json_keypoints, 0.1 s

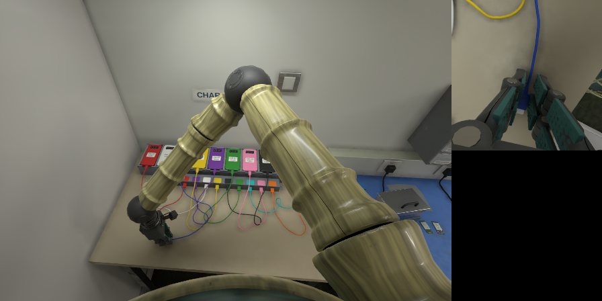R 532 144 836, -1 -12 -99, -100 4 0, 14. Base. Camera 131 -16 1677, 70 -14 -70, -19 -98 0
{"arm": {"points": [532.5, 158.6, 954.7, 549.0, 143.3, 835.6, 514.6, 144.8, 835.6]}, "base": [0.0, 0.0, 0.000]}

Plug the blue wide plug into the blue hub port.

{"arm": {"points": [554.8, 161.4, 994.5, 564.4, 143.8, 875.4, 537.6, 151.0, 875.4]}}
